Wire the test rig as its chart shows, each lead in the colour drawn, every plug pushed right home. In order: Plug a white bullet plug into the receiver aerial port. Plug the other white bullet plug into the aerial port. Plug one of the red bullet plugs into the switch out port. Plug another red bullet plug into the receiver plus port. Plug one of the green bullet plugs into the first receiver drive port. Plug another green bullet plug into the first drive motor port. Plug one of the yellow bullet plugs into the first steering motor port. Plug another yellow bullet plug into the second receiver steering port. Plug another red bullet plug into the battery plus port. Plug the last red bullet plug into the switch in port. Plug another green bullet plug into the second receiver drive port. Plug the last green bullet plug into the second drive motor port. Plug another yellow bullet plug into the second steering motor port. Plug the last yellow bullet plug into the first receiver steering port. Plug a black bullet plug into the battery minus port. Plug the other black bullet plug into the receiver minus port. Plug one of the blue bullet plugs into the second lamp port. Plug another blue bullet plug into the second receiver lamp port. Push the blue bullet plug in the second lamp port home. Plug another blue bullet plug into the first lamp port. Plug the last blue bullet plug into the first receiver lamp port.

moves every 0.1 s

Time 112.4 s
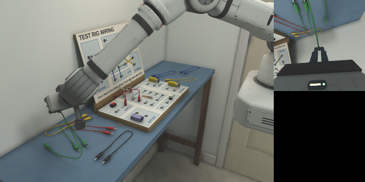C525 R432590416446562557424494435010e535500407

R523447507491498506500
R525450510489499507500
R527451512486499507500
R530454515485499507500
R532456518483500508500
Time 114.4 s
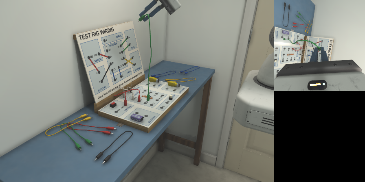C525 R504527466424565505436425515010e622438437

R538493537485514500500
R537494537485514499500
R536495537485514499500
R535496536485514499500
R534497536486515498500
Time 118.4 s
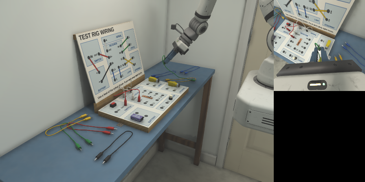C525 R531591530437578502502500600010e589462493

R456522469
R458526471
R461530473
R470533480
R480533487
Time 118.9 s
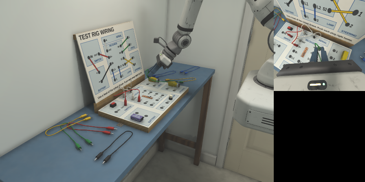C525 R511605516437578502502500600010e571472491

R490528494
R496520498
R499511499
hold
hold
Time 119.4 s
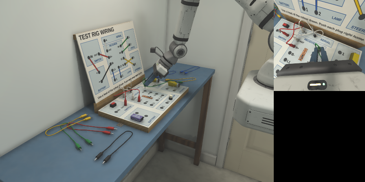C525 R508614515437578502502500600010e565480494

hold
hold
R501502500
R501504499
R501506499
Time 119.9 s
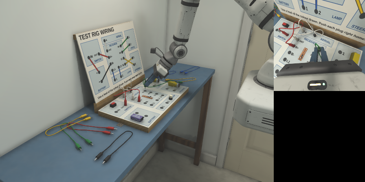C525 R509615514437578502502500600010e565480494

R501505499
R501505500
R500504500
R500504500
R500504500
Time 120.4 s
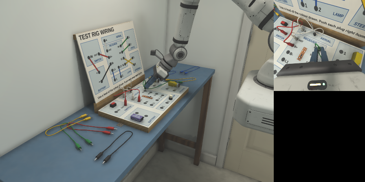C525 R509618514437578502502500600010e564482495

hold
hold
hold
R500505500
R500509500
R500512500
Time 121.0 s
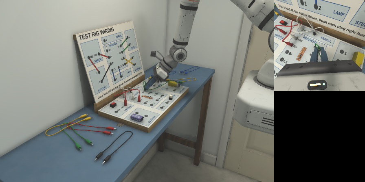C525 R509619514437577502502500600010e563484496

R500511500
R500510500
hold
R501503500
R501499500
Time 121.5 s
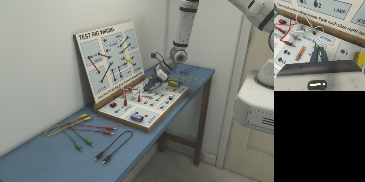C525 R509621514436577502502500600010e563486497

hold
hold
R501499500500501500514
R501499500500501500512
hold
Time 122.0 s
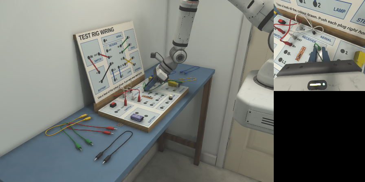C525 R509621514437577502503500600022e563485496

R500499500
R501498500
R508491500
R516482500
R526469499
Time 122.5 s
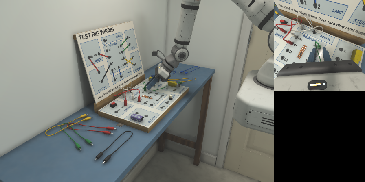C525 R512617514437577502503500600022e565482496

R531459499501499500500
R526452500506497498500
R518452502512495496500
R510464503513495495500
R507479505511496495500
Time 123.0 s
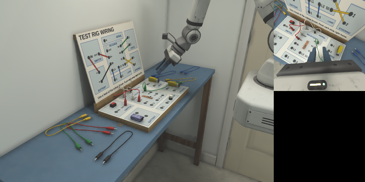C525 R523596515440579509498487599022e580462485

R506488507509496495500
R506489508509496494500
R508491508509496493500
R510495510508497493500
R511497512508497493500
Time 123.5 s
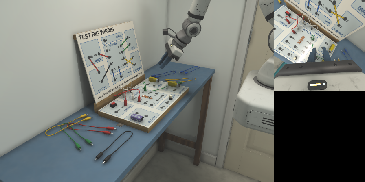C525 R527591518448583517489473596022e583457480

R511497513508497492500
R511497512507497491500
R512499512507496491500
R512500513506496491500
R513499513506497491500
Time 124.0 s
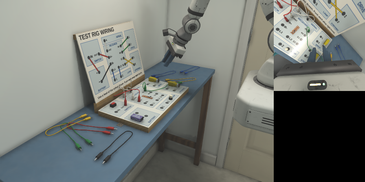C525 R533591525459588525478464591022e585456479

R513499514506497490500
R513499514505496490500
R512500514504496490500
R513499514504496490500
R513501514504496489500
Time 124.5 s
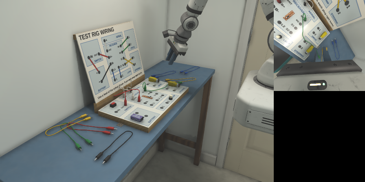C525 R539591531472591530466462586022e586456479

R513502515503496489500
R513503515502497489500
R513503514501496489500
R512505513500496489500
R512507512499496489500
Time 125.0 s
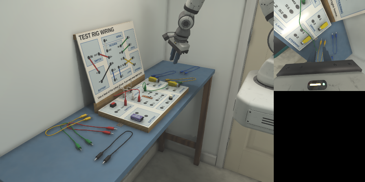C525 R546592538487594531453467582022e585458482

R511508512499496489500
R511509511499496489500
R510511510498496489500
R508513508497495490500
R507515507496495490500
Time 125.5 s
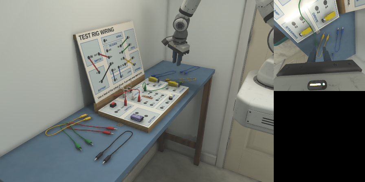C525 R551597543503596527442479579022e581463488

R507516506496495490500
R506523507494495489500
R506530507493495489500
R506529506494497492500
R504521504497499496500
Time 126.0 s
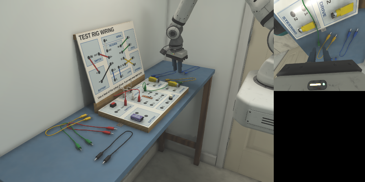C525 R554610547518597518434498575022e575474497

R503510502499500498500
hold
hold
hold
hold
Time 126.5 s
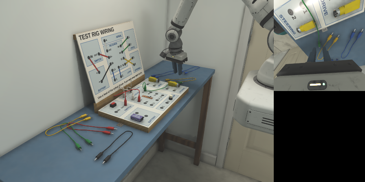C525 R555612547520597517434500575022e574476498

R502503501502500499500
R503507502503500496500
R505510503506500493500
R505510504509500490500
R507512503511501487500
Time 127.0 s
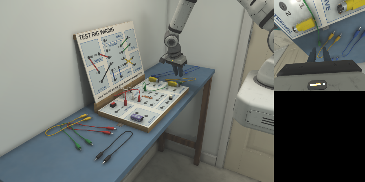C525 R557616548530592526434500575022e570480499

R506514504512501486500
R506517505511500488500
R506519505509500491500
R506519504506500495500
R505516503
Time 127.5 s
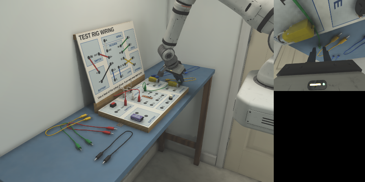C525 R560625551544581538435500576022e561492500

R502511501
R501506500
R500503500500500500500
hold
hold
hold
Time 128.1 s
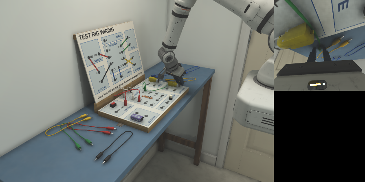C525 R560627551544581539435500576022e560494501

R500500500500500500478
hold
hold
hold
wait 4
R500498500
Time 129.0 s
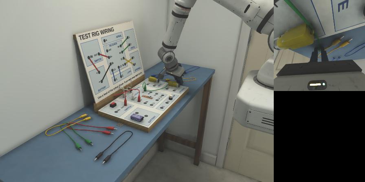C525 R560627551544581538435500576010e560495501

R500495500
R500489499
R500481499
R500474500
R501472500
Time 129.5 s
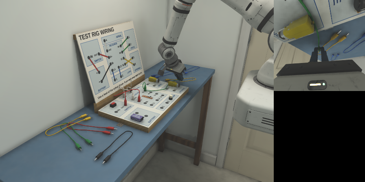C525 R560621551544581539435500576011e562489499

R501478500
R500488500
hold
hold
hold
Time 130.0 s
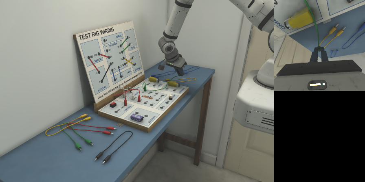C525 R560615551544581538435500576010e564485497

R498489499501501503500
R495480498501502506500
R495478498501504509500
R496484499501505510500
R497487500501505510500
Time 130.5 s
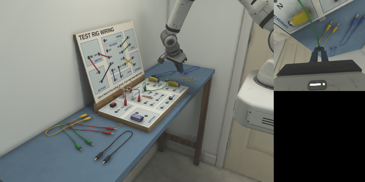C525 R558608550537585538439492579010e568477494

R496487499501505510500
R496485498500507513500
R494484498500508516500
R493484498500509518500
R492486497500510518500
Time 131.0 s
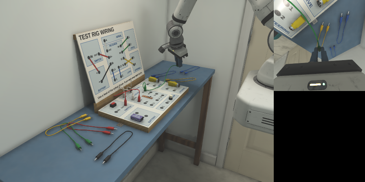C525 R556601550521591536452478585010e576468491

R489487496500510518500
R488488496500510518500
R487488496500509519500
R486489495499509519500
R485491495499509519500
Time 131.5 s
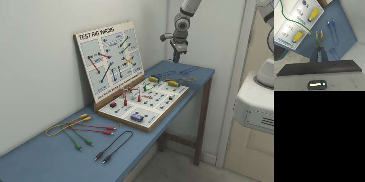C525 R549595548497594534477466591010e583462487

R483493494498509518500
R482494494498509518500
R481495493498510519500
R481496493498510519500
R481498493497510519500
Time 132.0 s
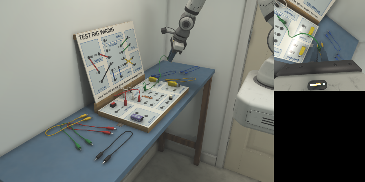C525 R540592545473590534504465594010e586459486

R480499493497509518500
R480500492497509518500
R479500492497510518500
R478500492496510519500
R478501492496510519500
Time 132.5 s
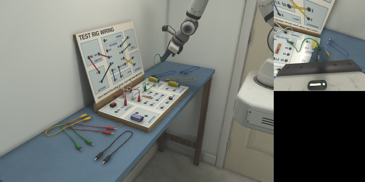C525 R530591541452580537530475592010e583461487

R478502493497509518500
R481502494497508515500
R485503495497506512500
R487502495498505510500
R487505495498504510500
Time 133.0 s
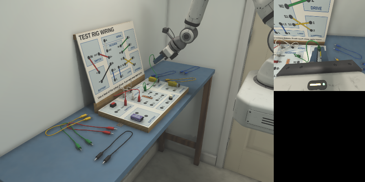C525 R521593538439568540546489588010e578466489

R481517493497505511500
R477532492496505511500
R481540493497504507500
R490539497
R498530499
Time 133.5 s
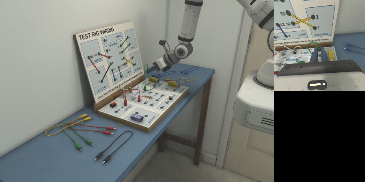C525 R512607536433561542553500585010e566480496

R500522500
R500511500
hold
hold
hold
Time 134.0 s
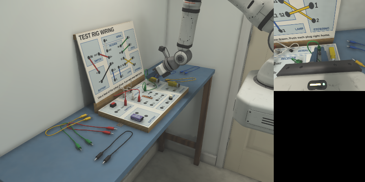C525 R512613536433561542553500585010e564486498

hold
R501503499
R501506498
R501510498
R500510499
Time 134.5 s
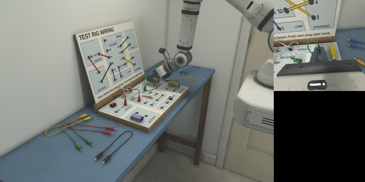C525 R512616535433561542552500585010e563487499

R500508500
R500505500
R501504500
R501504500
hold
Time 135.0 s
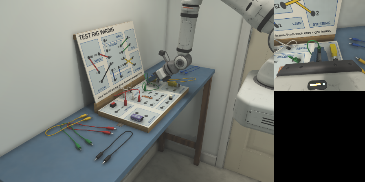C525 R512618535433561542552500585010e562490500

hold
hold
R500504500
R500508500
R500511500
R500511500
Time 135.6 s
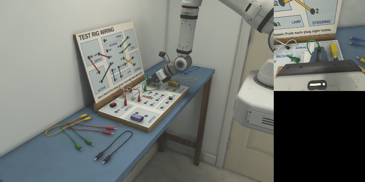C525 R512620535432560542553500585010e561492501

R500511500
R500507500
R500502500
R500499500
R500498500
